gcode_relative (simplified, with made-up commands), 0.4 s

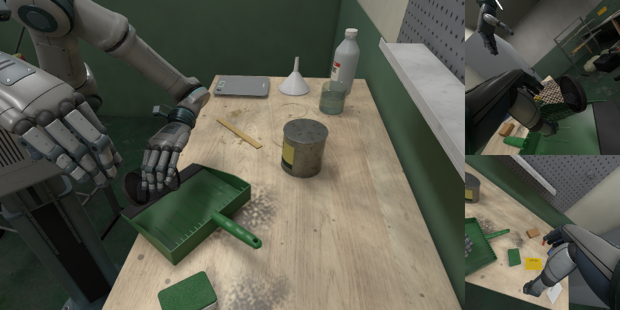R 493 142 1244, 0 0 -100, 79 61 0, 93, tips 15 -10 122, 21 103 119, 4 105 123, -13 105 119, -28 101 98. L 345 273 1014, 32 -42 -85, -50 68 -53, 73, tips 15 -2 123, 21 -90 122, 4 -89 123, -12 -85 119, -28 -85 106. Camera 834 139 1461, -64 44 -63, 59 80 -4

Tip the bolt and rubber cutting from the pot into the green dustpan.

T2 G91 G1 X3.9 Y6.0 Z-24.4 A-13.1 B10.3 C-1.1 S57.9
T2 M100 (thumb) 0.7 2.9 0.0
T2 M100 (middle) 0.0 -1.2 0.0
